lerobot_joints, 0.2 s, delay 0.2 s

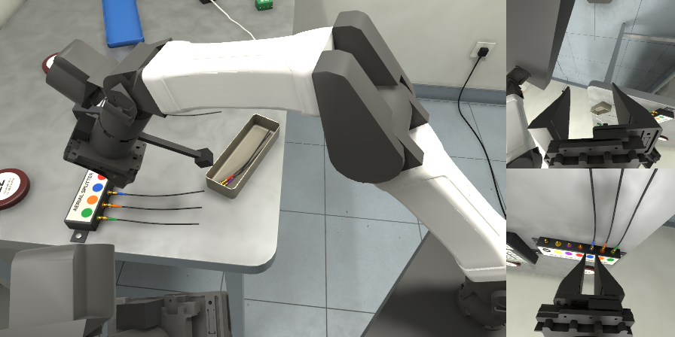R joints 20 51 58 40 83 -17, 591 -100 55, 45 29 -85, -61 79 -5, 16. L joints 41 6 110 42 66 -2, 272 23 119, -1 -54 -84, 74 56 -37, 75. Camera 201 35 559, 39 -46 -80, -76 -65 1
{"right_j1.pos": 19.7, "right_j2.pos": 50.6, "right_j3.pos": 58.1, "right_j4.pos": 39.8, "right_j5.pos": 83.0, "right_j6.pos": -16.6, "right_grip.pos": 21, "left_j1.pos": 41.2, "left_j2.pos": 6.4, "left_j3.pos": 109.6, "left_j4.pos": 41.8, "left_j5.pos": 65.7, "left_j6.pos": -2.3, "left_grip.pos": 100}

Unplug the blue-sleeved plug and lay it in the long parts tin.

{"right_j1.pos": 20.6, "right_j2.pos": 56.6, "right_j3.pos": 54.5, "right_j4.pos": 37.1, "right_j5.pos": 84.8, "right_j6.pos": -12.8, "right_grip.pos": 21, "left_j1.pos": 41.2, "left_j2.pos": 6.4, "left_j3.pos": 109.6, "left_j4.pos": 41.8, "left_j5.pos": 65.7, "left_j6.pos": -2.3, "left_grip.pos": 100}
